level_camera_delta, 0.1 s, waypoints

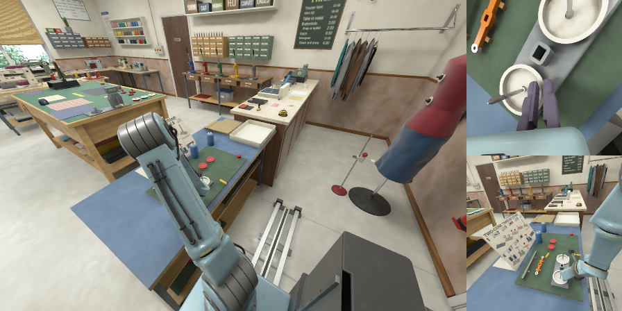R -200 641 533, -28 79 54, 96 17 24, 8. Base. Head -59 36. Camera 692, 0 59 81, 100 0 0

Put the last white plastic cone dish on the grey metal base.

R500501500499500500507
